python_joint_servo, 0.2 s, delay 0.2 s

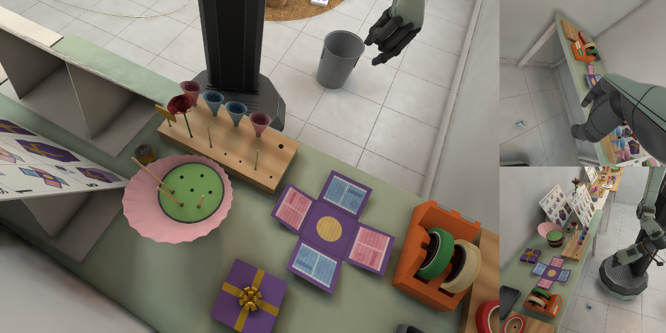R joints -74 14 90 -42 -100 48, 342 419 906, 6 -34 -94, 99 17 0, 30, tips 19 23 149, 19 90 150, 8 53 90, -13 48 79. Torso joints 750. Camera 944 165 1369, -46 -2 -89, -11 99 4
arm.servo_j([-1.294, 0.250, 1.574, -0.740, -1.748, 0.838])
arm.gripper.move(0.030)
arm.move_thumb(0.019, 0.023, 0.149)
arm.move_index(0.019, 0.090, 0.150)
arm.move_middle(0.008, 0.053, 0.090)
arm.move_ring(-0.013, 0.048, 0.079)
torso.move(0.750)

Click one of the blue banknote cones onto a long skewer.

arm.servo_j([-1.189, 0.214, 1.497, -0.752, -1.644, 0.827])
arm.move_index(0.019, 0.089, 0.150)
arm.move_ring(-0.013, 0.048, 0.080)
